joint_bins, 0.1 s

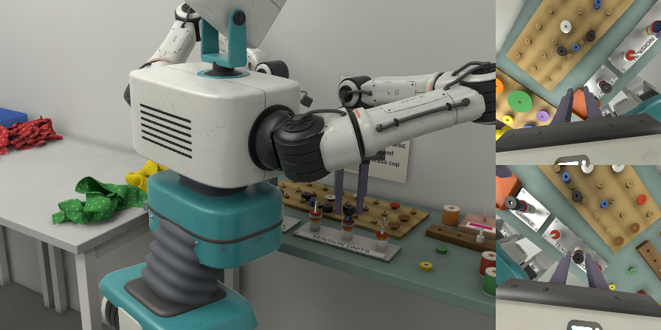R joints 111 39 -103 130 -77 80 -141, 317 -124 81, 0 0 -100, 75 -66 0, 35. L joints 124 33 -113 132 -71 69 -117, 300 110 86, 0 0 -100, -45 -89 0, 26. Torso joints 317. Base. Camera -616 -873 585, 62 72 -33, 76 -65 0

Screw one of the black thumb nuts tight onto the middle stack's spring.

127 129 128 127 129 129 118 28 128 128 128 128 128 128 128 52 128 128 128 128
